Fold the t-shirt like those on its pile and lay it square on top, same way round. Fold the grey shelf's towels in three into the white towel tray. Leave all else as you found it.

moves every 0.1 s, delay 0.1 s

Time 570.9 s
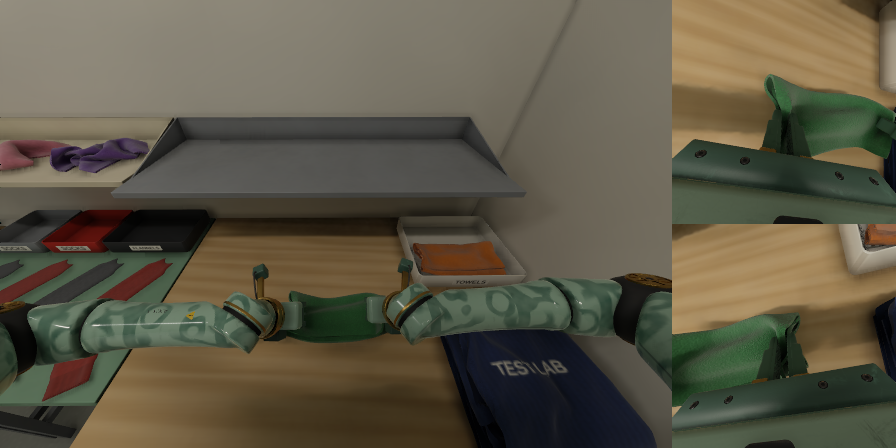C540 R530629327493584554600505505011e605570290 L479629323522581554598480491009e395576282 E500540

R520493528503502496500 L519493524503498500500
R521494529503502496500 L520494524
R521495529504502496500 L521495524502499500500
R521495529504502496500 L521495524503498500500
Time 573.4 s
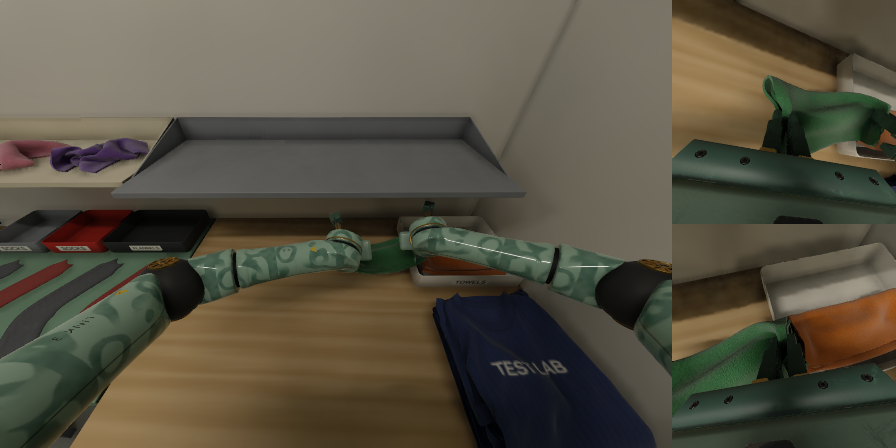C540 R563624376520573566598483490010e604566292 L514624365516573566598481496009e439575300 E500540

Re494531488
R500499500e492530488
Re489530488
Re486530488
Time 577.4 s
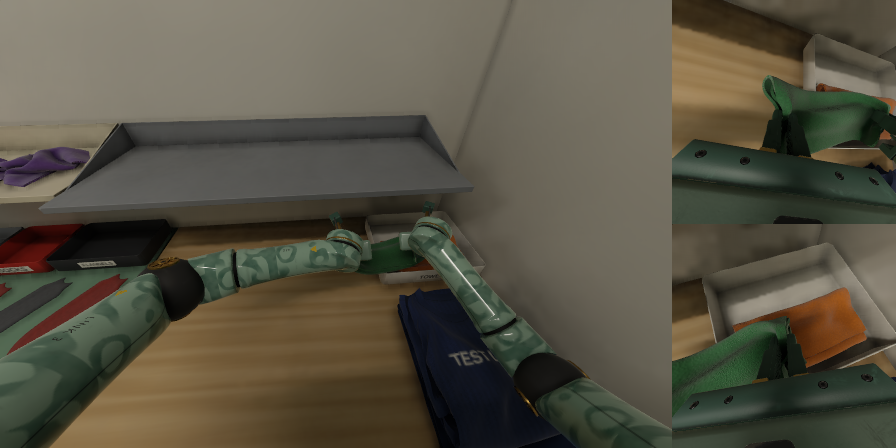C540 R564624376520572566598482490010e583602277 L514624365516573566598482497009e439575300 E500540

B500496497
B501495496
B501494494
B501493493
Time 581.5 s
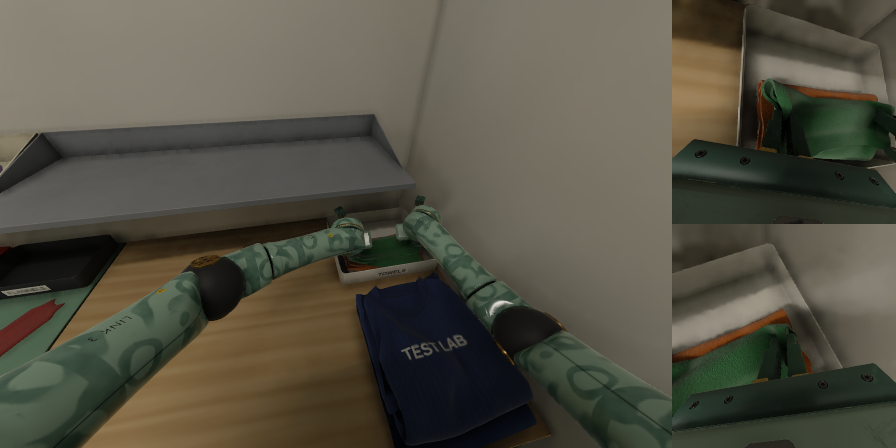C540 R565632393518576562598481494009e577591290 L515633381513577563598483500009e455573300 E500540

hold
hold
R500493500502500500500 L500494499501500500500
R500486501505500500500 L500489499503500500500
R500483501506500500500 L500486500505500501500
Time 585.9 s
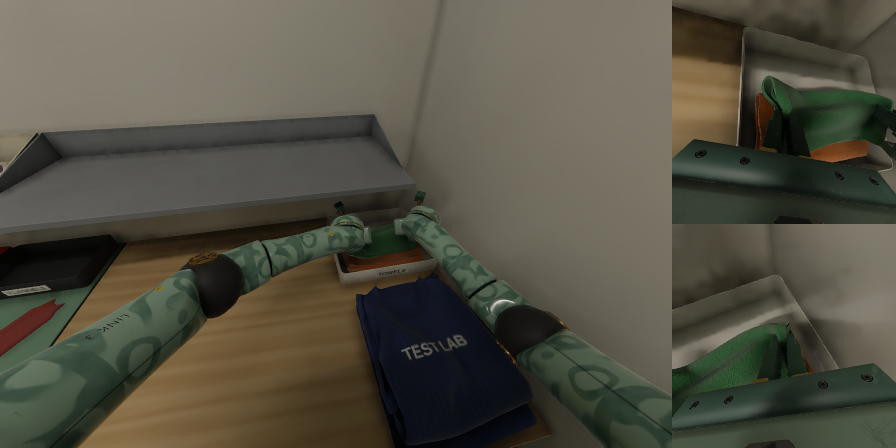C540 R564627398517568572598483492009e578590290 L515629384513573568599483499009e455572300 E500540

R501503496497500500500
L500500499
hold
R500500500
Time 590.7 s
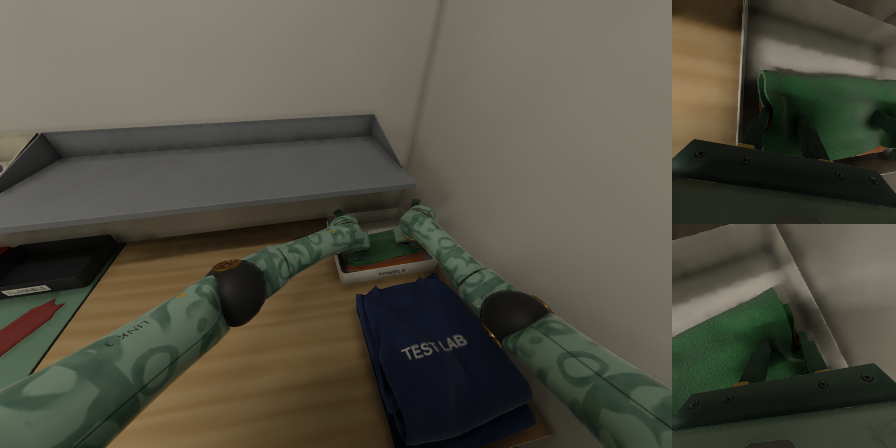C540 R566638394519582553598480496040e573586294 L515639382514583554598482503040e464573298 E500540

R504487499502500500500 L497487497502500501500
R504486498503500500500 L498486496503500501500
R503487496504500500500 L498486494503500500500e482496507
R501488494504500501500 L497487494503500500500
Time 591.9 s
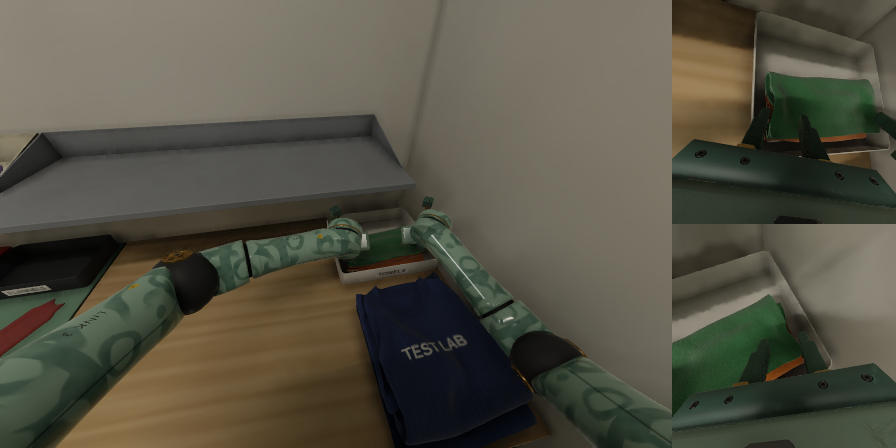C540 R567626385518573566598482493040e583597282 L512627373512576564599483501040e445572302 E500540

R499499500
hold
R499499499 L499499498
R497499495 L493499495500499501500
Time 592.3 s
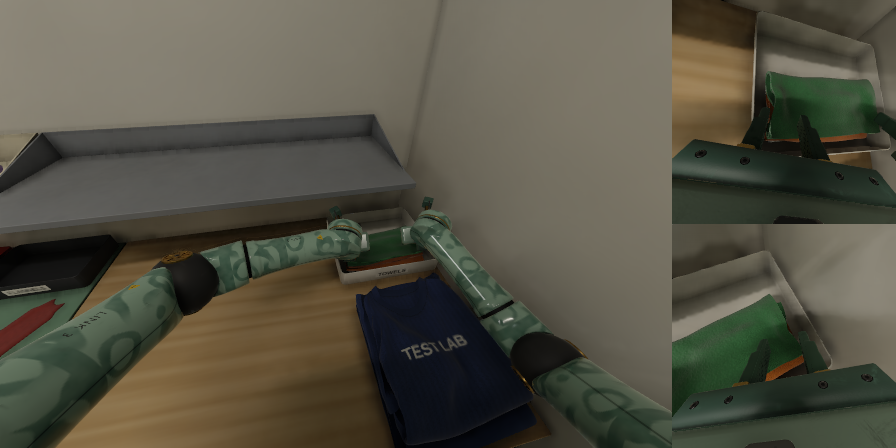C540 R567626385518573566598482493040e583597282 L512627373512576564599484501040e444572302 E500540

R494498491 L485500492500498502500
R492497488 L479500488501498503500
R490498486 L475500486501498503500
R490497487 L473500485500497503500
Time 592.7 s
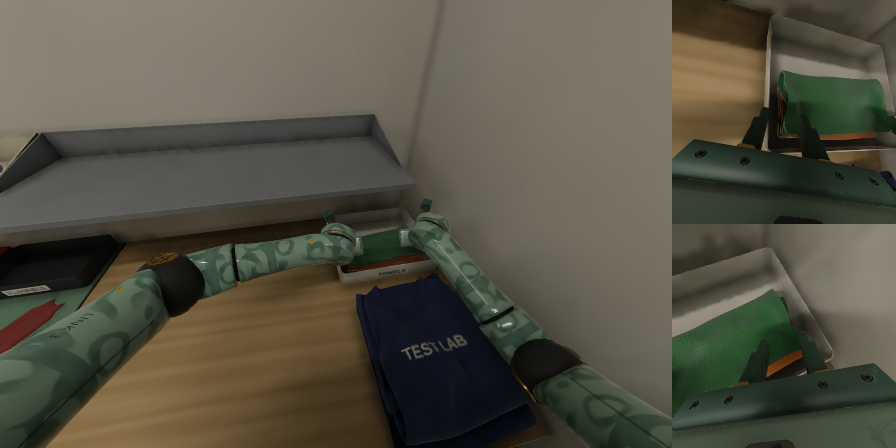C540 R564625381518573566598482493040e583599280 L505627369508576565599487503040e439573301 E500540

R491497487 L473500485500497504500
R492497488 L474502486501497504500
R492498488 L474505486501497504500
R492497490 L474509486500497504500
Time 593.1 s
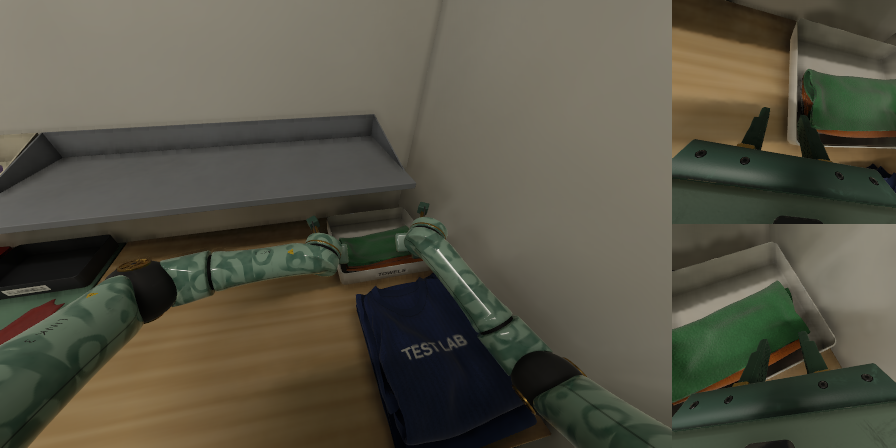C540 R560624376518573566598482493040e583601277 L494627363502575566599491507040e428574299 E500540

R493497490 L474512486500496504500
R494497491 L475513487501496504500
R495497492 L477514487501497504500
R496497494 L481512489500498503500
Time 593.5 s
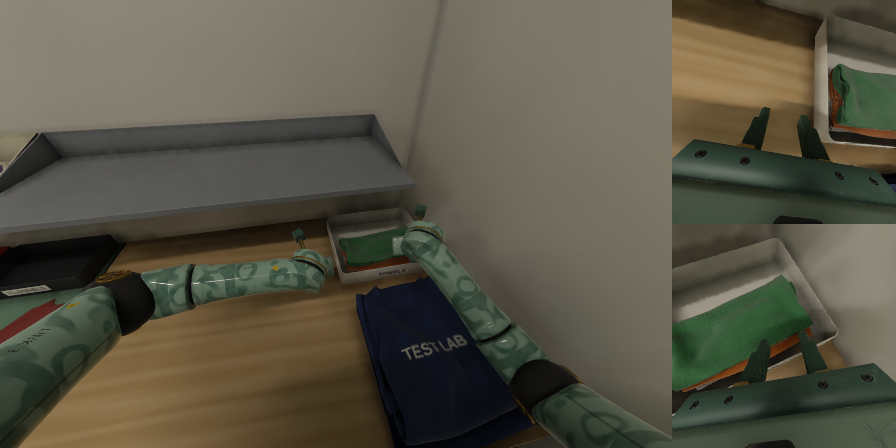C540 R557623372518573566598481493040e582603275 L483632357494575566599497512040e421577296 E500540

R497499496 L487509493500498502500
L493505497
R499500499
hold
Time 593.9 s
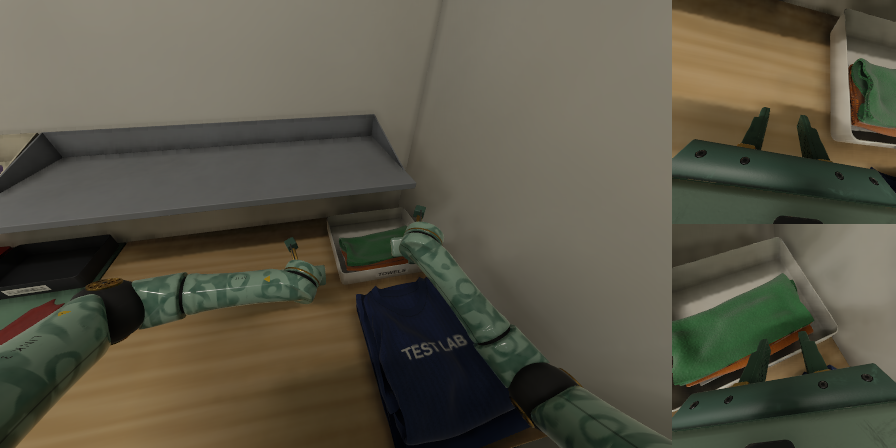C540 R556623370518573566598482493040e581604274 L478636355491574566599499514040e417579294 E500540

R500499499
hold
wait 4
R498497494499500501540 L500495494500500501540
R496495489499499501540 L498491488499500500540
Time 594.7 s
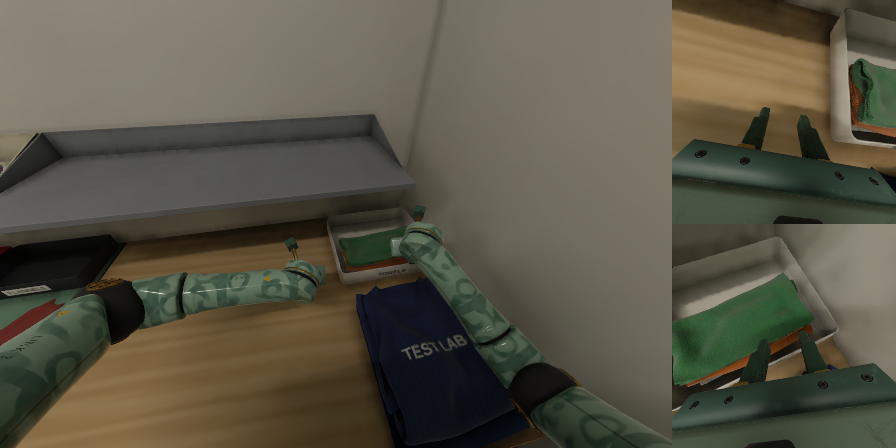C540 R556623370518573566598481493040e581604274 L478636355491574566599499514040e417579294 E500540

R493492484499498501540 L496487482499500500540
R492489481499498501530 L495485479499500500531
R491488481498498501500 L495484479498500500500
R490487482498497501500 L494484480
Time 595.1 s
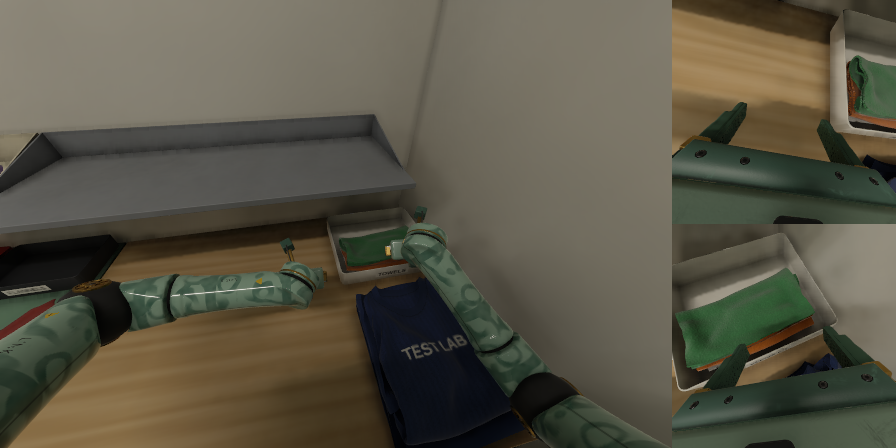C540 R554620364516574565598483496110e581606271 L477631348491575565599500514110e414578293 E500540

R490486483498497501500 L494483480498500500500
R491485484498496501500 L493482480
R491483486498496502500 L493482481498500500500
R490482486498495502500 L492482482
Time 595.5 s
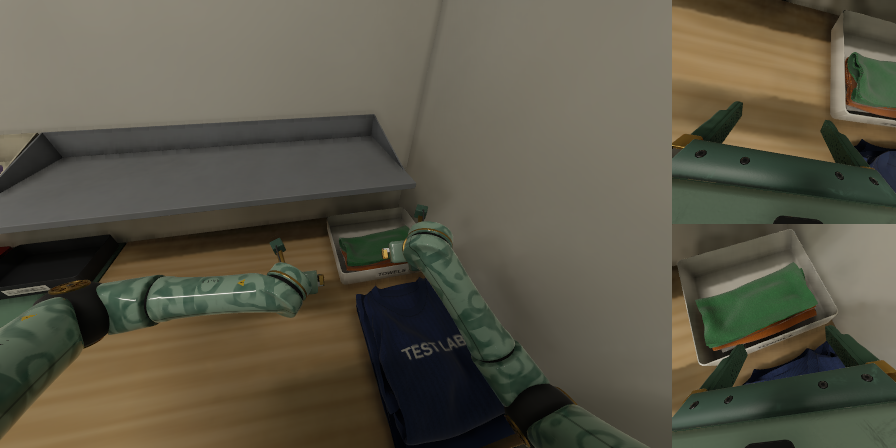C540 R550614357511576564599484501110e578608269 L475624339491577564599500514110e409577291 E500540

R490481487498495502500e484503500 L492481483498499500500
R490480488498496502500 L492481484
R492484490498497502500 L494485487499500500500
R495488494499497501500 L495489491499500500500
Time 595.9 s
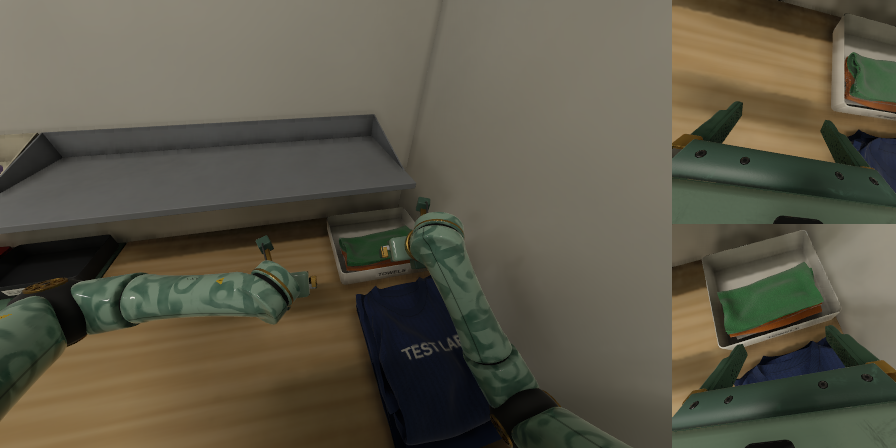C540 R545606351504578562599488509110e572609269 L472616332491578562599500514110e405574290 E500540

R498494497 L497494496
hold
hold
R500499500
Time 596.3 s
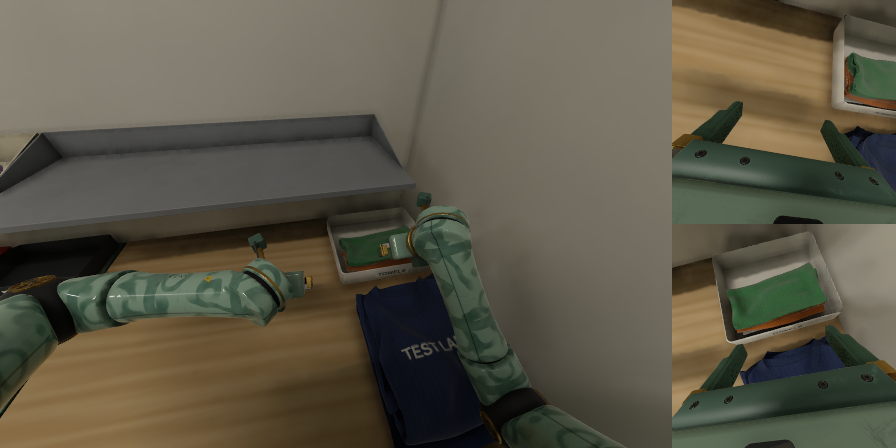C540 R544603349502579561599489511110e570609270 L470613330491579561599500514110e403573290 E500540

hold
hold
hold
hold
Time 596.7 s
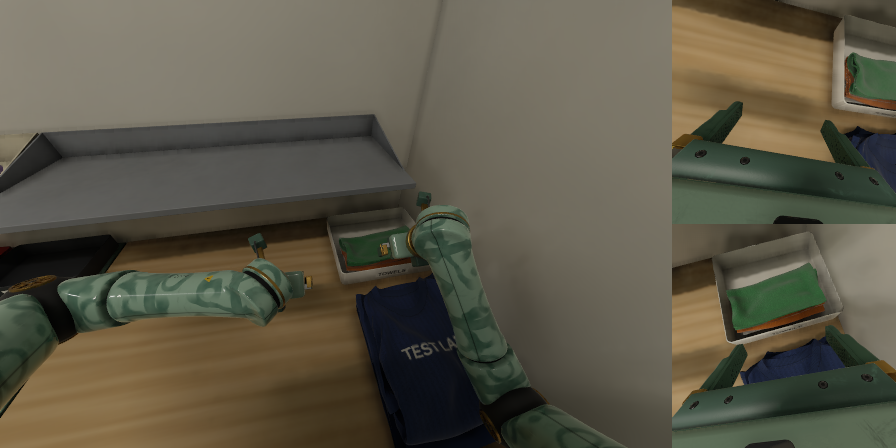C540 R544603349502579561599489511110e570609270 L470613330491579561599500514110e403573290 E500540

hold
hold
hold
hold
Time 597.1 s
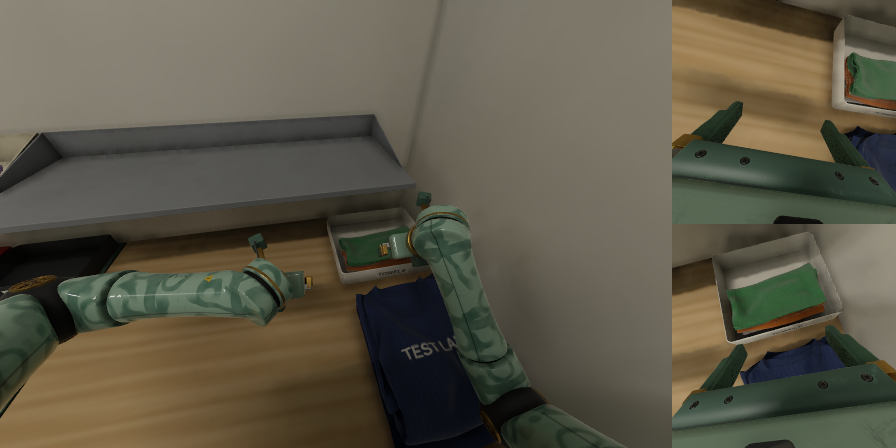C540 R544603349502579561599489511110e570609270 L470613330491579561599500514110e403573290 E500540

done
